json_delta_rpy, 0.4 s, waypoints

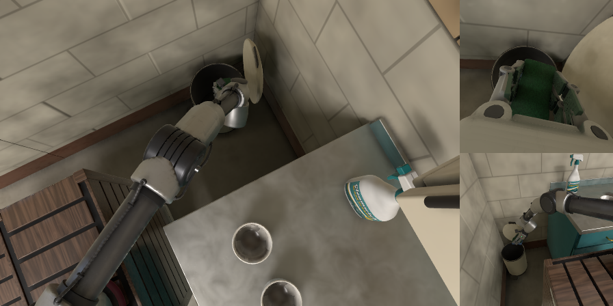R 854 404 492, 15 63 -76, 96 -26 -3, 54. Camera 681 -1 1664, 6 14 -99, 89 -45 -1

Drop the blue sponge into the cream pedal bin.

{"arm": {"position": {"x": -15.0, "y": 45.6, "z": -80.0}, "rotation": {"roll": 0.5, "pitch": -4.9, "yaw": -2.8}, "grip": 0.47}}
